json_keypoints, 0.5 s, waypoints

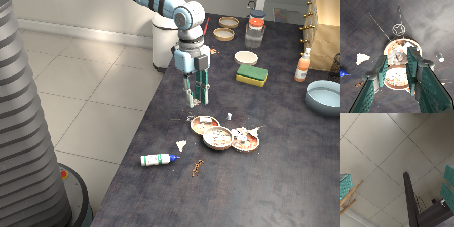R 454 -212 901, 0 0 -100, 0 100 0, 120. L 372 528 839, 22 1 -97, -8 100 -1, 27. Camera 1007 63 1455, -65 39 -65, 51 86 2
{"right": {"points": [454.2, -211.7, 1020.7, 454.2, -281.7, 900.7, 454.2, -141.8, 900.7]}, "left": {"points": [345.0, 526.3, 956.1, 370.1, 551.3, 839.0, 373.7, 504.1, 839.3]}}

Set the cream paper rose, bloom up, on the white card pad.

{"right": {"points": [454.2, -211.9, 1020.6, 454.2, -281.9, 900.6, 454.2, -141.9, 900.6]}, "left": {"points": [352.3, 548.9, 941.1, 378.2, 575.1, 824.8, 381.9, 531.6, 824.0]}}
